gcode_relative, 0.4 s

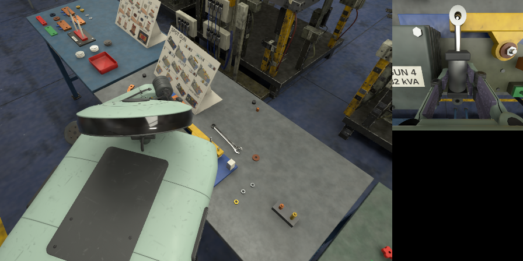R 497 93 91, 1 -1 -100, -55 -84 0, 37. Base. Camera -181 -233 1005, 59 17 -79, 28 -96 0

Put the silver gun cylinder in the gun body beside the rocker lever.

G91 G1 X0.3 Y0.1 Z-10.2 A0.0 B0.0 C0.0 S26.2
